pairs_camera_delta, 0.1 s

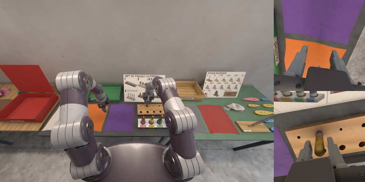R 104 110 887, 0 66 75, 100 0 0, 36. L -258 143 771, 1 67 74, -1 74 -67, 52. Base. Head 0 48. Camera 838, 0 -67 -74

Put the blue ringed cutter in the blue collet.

R: position x=+0 y=+4 z=+4 | L: position x=+0 y=+0 z=+0 rotation rx=+0.0 ry=-0.1 rz=-0.1
